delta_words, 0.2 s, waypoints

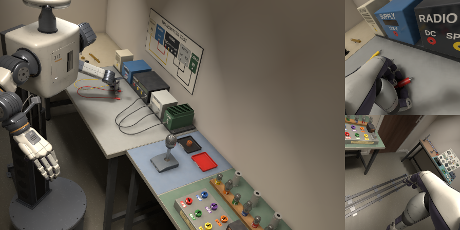R -279 834 787, 0 100 0, 91 0 -41, 96, tips 15 -12 123, 21 106 124, 4 106 125, -13 107 122, -28 104 102. L -149 1273 1939, 24 97 8, 4 7 -100, 14, tips 17 -27 106, 17 -67 108, 6 -43 74, -10 -40 66, -21 -39 60. Base. Camera 1270, 10 58 81, 99 -17 0

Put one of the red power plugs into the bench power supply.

R away 1 L down 3 tipaway 0 close 1t500498501i500503500m500499499r500500500l501500500 B500500500
